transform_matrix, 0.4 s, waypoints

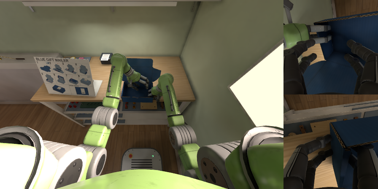R 537 -96 885, 18 19 -97, 7 98 21, 6, tips 19 -4 143, 18 18 143, -18 20 144, -18 -1 143. L 554 -4 998, -1 -51 -86, 21 84 -50, 68, tips 19 42 147, 18 -41 147, -18 -41 147, -18 41 147. Base. Head 0 55. Camera 104 0 1540, 57 0 -82, 0 -100 0
right matrix: -0.982 0.066 0.175 0.537 0.100 0.976 0.195 -0.096 -0.158 0.209 -0.965 0.885; gripper: 0.006; thumb: 0.019 -0.004 0.143; index: 0.018 0.018 0.143; middle: -0.018 0.020 0.144; ring: -0.018 -0.001 0.143
left matrix: -0.978 0.209 -0.012 0.554 0.186 0.839 -0.512 -0.004 -0.097 -0.503 -0.859 0.998; gripper: 0.068; thumb: 0.019 0.042 0.147; index: 0.018 -0.041 0.147; middle: -0.018 -0.041 0.147; ring: -0.018 0.041 0.147
base: 0.000 0.000 0.000
head: 0.000 0.962

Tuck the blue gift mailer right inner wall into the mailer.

right matrix: -0.983 0.039 0.178 0.620 0.075 0.977 0.199 -0.084 -0.166 0.209 -0.964 0.886; gripper: 0.000; thumb: 0.019 0.001 0.141; index: 0.018 0.010 0.141; middle: -0.018 0.007 0.139; ring: -0.018 0.009 0.138
left matrix: -0.922 0.387 -0.003 0.521 0.372 0.884 -0.282 0.078 -0.106 -0.261 -0.959 0.998; index: 0.018 -0.042 0.147; ring: -0.018 0.042 0.147
